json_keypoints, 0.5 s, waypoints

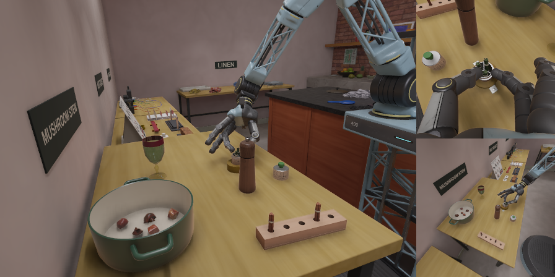R 690 -18 73, 38 66 -64, 87 -49 1, 17, tips 0 -19 175, 30 102 173, 0 21 178, -30 100 174. Camera 960 740 384, -20 -93 -32, -97 23 -5
{"arm": {"points": [644.0, -97.7, 150.6, 673.6, -8.8, 73.3, 705.8, -27.1, 73.6], "thumb": [0.0, -19.0, 175.4], "index": [30.3, 102.1, 173.1], "middle": [0.0, 21.3, 177.5], "ring": [-30.3, 100.3, 174.0]}}

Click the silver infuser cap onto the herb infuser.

{"arm": {"points": [609.0, -58.7, 187.2, 644.9, 25.6, 105.9, 684.1, -5.4, 106.4], "thumb": [0.0, -29.2, 176.0], "index": [30.3, 119.8, 161.1], "middle": [0.0, 27.0, 178.3], "ring": [-30.3, 121.6, 159.9]}}
